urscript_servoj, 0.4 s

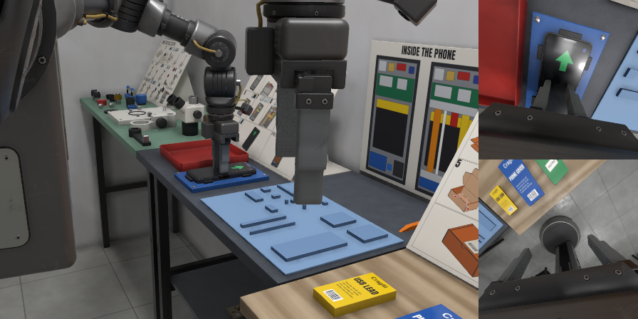R joints 162 5 -147 144 -15 23 -137, 318 -161 1061, 0 0 -100, -31 -95 0, 110. L joints 99 62 -124 83 -64 7 -61, 485 554 816, 0 0 -100, 12 -99 0, 30. Torso joints 700. Base. Camera 135 -508 1188, 34 89 -30, 94 -35 1
servoj([2.8211, 0.0905, -2.5583, 2.5093, -0.2697, 0.3987, -2.3892]) # right
rq_move(0) # right
servoj([1.7233, 1.0793, -2.1672, 1.4546, -1.1205, 0.1192, -1.0697]) # left
rq_move(186) # left
set_torso([0.700])
set_base([0.000, 0.000, 0.0000])

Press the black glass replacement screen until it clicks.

servoj([2.8155, 0.0847, -2.5568, 2.4972, -0.2695, 0.4067, -2.3889]) # right
servoj([1.6743, 1.0624, -2.1690, 1.4142, -1.0780, 0.1246, -1.0834]) # left
set_base([0.000, 0.000, -0.0001])
